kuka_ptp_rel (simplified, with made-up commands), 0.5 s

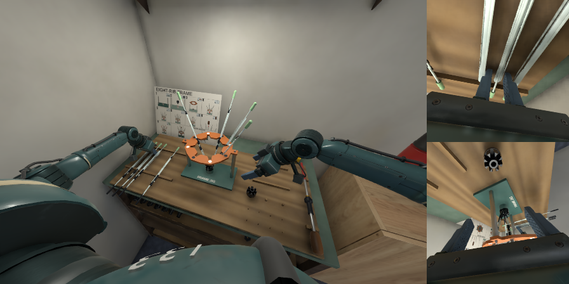R joints 78 32 -88 101 83 -53 -9, 479 7 935, 16 55 -82, -97 26 -1, 96. L joints 33 57 -35 64 67 -56 -6, 536 528 789, 41 0 -91, 0 100 -1, 22. Torso joints 403. Base. Head 19 40. Camera 110 28 1341, 72 25 -64, 33 -95 0

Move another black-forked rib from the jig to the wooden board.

R: PTP_REL {A1 -0.14, A2 0.03, A3 -0.08, A4 0.01, A5 -0.15, A6 0.14, A7 -0.01}
L: PTP_REL {A1 -1.72, A2 4.98, A3 -0.58, A4 7.57, A5 1.37, A6 -0.51, A7 4.66}
SET_torso({t1 1.5})
